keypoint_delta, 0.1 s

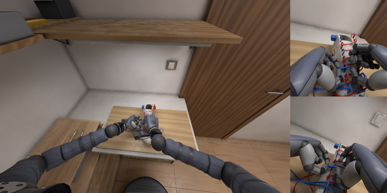R 3 594 351, -28 86 43, 7 -43 90, 5, tips 17 32 107, 18 62 108, 6 43 74, -10 40 67, -21 40 59. L -22 614 351, 81 59 0, 2 -3 -100, 0, tips 17 -37 106, 19 -53 108, 7 -44 69, -10 -41 61, -22 -40 55. Base. Camera 1561, 0 70 71, 100 0 0

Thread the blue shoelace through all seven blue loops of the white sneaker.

R506487498500498504500502496t500500500i500500500m500500500l500499500 L485502501t501498499i500501499m500500501r500500501l500500500 B500500500
